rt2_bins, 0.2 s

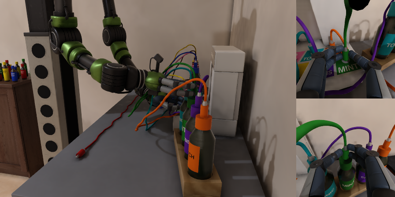R 524 -389 227, 96 -24 -12, -23 -97 6, 10, tips 0 -15 144, 12 11 146, -12 13 147. L 509 -171 98, 93 -33 -15, -35 -93 -11, 10, tips 0 14 144, 12 -12 146, -12 -13 147. Base. Camera 483 -1061 396, -13 95 -29, 99 13 0

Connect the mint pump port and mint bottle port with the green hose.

0 127 129 113 128 128 128 255 128 135 123 128 122 125 128 122 125 128 128 111 128 128 128 255 128 121 122 128 134 124 128 134 124 128 128 128
